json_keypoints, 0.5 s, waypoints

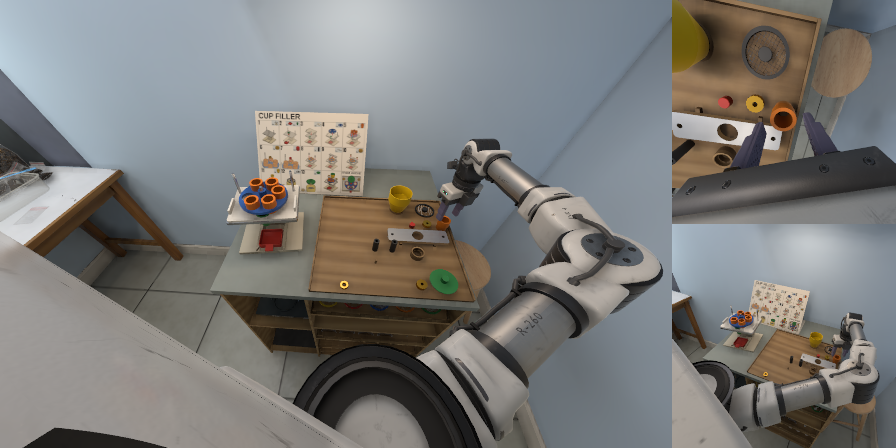R 864 -88 877, 0 0 -100, 68 -73 0, 53. Base. Camera 242 33 1400, 61 28 -74, 41 -91 0
{"arm": {"points": [864.1, -88.1, 996.7, 839.6, -61.5, 876.6, 889.3, -114.5, 876.7]}, "base": [0.0, 0.0, 0.000]}

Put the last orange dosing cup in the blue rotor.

{"arm": {"points": [862.6, -89.0, 966.7, 838.4, -62.3, 846.6, 887.6, -115.6, 846.7]}}
